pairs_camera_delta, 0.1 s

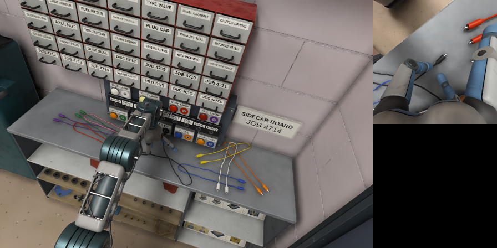R -176 118 1121, -14 70 70, 6 -70 71, 21, tips 0 -20 157, 124 0 138, 0 20 157, -124 0 138. Base. Camera 1644, 14 -70 -70

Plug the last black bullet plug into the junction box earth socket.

position x=-20 y=+6 z=+9 rotation rx=+0.1 ry=-0.1 rz=+0.0 grip=+1 thumb thumb_x=+0 thumb_y=+0 thumb_z=+0 index index_x=+0 index_y=+0 index_z=-1 middle middle_x=+0 middle_y=+0 middle_z=+0 ring ring_x=+0 ring_y=+0 ring_z=+0 | base forward=+0 left=+0 turn_left=+0.0
